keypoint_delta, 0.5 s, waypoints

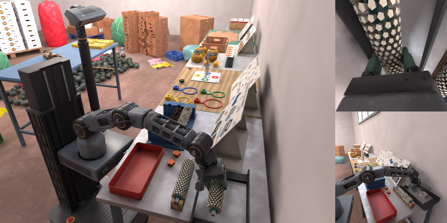R 180 692 631, 38 92 -10, -88 39 26, 50. Base. Camera 757, 0 51 86, 100 1 0

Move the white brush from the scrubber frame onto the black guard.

R508535498487507503503497498 B500500501
